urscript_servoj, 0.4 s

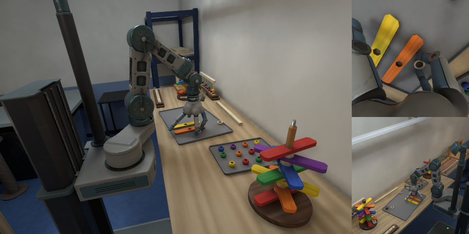R joints -61 49 3 136 0 41 104, 401 197 26, 0 0 -100, -4 -100 0, 140, tips 0 -126 136, 33 0 162, 0 33 161, -126 0 136. Torso joints 589. Base. Camera 178 -643 498, 14 90 -42, 98 -19 -8
servoj([-1.0569, 0.8597, 0.0510, 2.3759, -0.0024, 0.7138, 1.8090])
rq_move(32)
set_thumb([0.000, -0.126, 0.136])
set_index([0.033, 0.000, 0.162])
set_middle([0.000, 0.033, 0.161])
set_ring([-0.126, 0.000, 0.136])
set_torso([0.589])
set_base([0.000, 0.000, 0.0000])

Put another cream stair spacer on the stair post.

servoj([-1.0569, 0.8597, 0.0437, 2.3730, -0.0027, 0.7243, 1.8094])
rq_move(37)
set_thumb([0.000, -0.126, 0.135])
set_index([0.030, 0.000, 0.162])
set_middle([0.000, 0.030, 0.162])
set_base([0.000, 0.000, -0.0003])
